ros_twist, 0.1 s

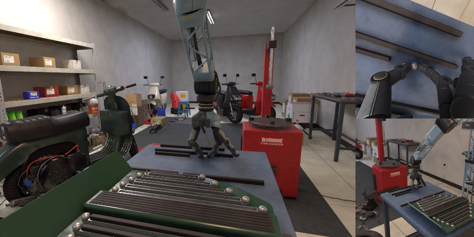R 528 -332 843, 1 0 -100, -99 -12 -1, 13, tips 0 -20 175, 30 117 163, 0 16 177, -30 117 164. Camera 524 501 1142, 14 -97 -18, -99 -13 -2

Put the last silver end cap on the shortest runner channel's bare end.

twist: {linear: {x: 0.002, y: -0.001, z: 0.058}, angular: {x: 0.00, y: 0.00, z: 0.00}}
gripper: {position: 0.000}
thumb: {thumb_x: 0.000, thumb_y: 0.000, thumb_z: 0.000}
index: {index_x: 0.000, index_y: -0.023, index_z: 0.014}
middle: {middle_x: 0.000, middle_y: 0.000, middle_z: 0.000}
ring: {ring_x: 0.000, ring_y: -0.009, ring_z: 0.008}
